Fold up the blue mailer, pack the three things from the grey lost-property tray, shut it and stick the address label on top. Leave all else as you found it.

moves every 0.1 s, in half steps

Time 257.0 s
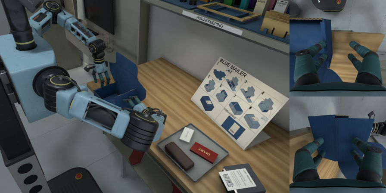C538 R484674455442534574480406527067t519459631i519542631m481542631r481458631e496611355 L442675509503600497439505579056t519536631i519464631m481464631r481536631e378588542

R470494540471500478500
R473496535465500471500
R477500530457500465500i500501500
R481504525452500461500e521416569 Li500499500
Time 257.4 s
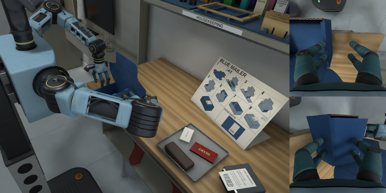C538 R480674460448555566467416543066t519459631i519541631m481542631r481458631e499604360 L442675509503600497439505579056t519536631i519464631m481464631r481536631e378588542

R483506522449500459500i500502500e517406583 L498508503
R486510522447500457500e509400610
R488512519445502456500e498400624
R491516516444502455500m500500501e485408639 L499508502
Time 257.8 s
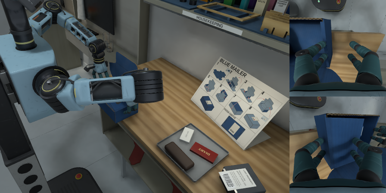C538 R478677463467585541448447567067t519459631i519542631m481542631r481458631e501588376 L442675509503600497439505579056t519536631i519464631m481464631r481536631e378588542

R492518514444500455500e474424641
R492520514444500455500i500501501e460438648 L500508503m500499500
R492520514445500456500e445452652
R493516512455502463500i500499500
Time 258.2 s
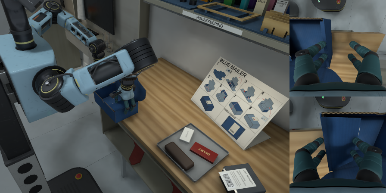C538 R477681465491599511439486578068t519459631i519543632m481542631r481458631e496576400 L442675509503600496439505579056t519536631i519464631m481464631r481536631e378588542

R496510509
Li500501500
R500502497497500498500m500499500
hold
